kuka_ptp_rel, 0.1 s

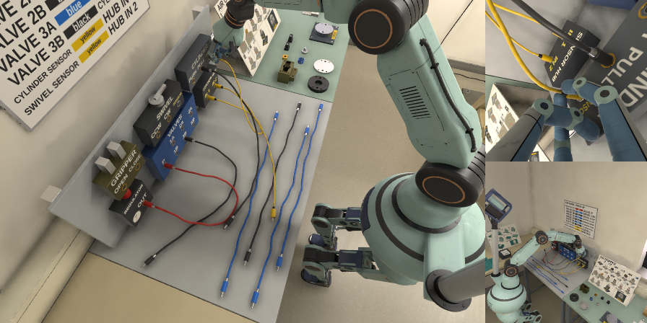R joints 24 34 65 17 50 -32, 639 -239 203, 41 0 -91, 91 0 41, 16, tips 0 28 101, 10 -4 143, -8 -4 144. Torso joints 216. Base. Camera 312 436 787, 17 -49 -86, -94 -34 1

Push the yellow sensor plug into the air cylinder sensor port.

PTP_REL {A1 0.23, A2 -1.05, A3 2.05, A4 0.43, A5 -0.92, A6 -0.70}
GRIP(18.4)
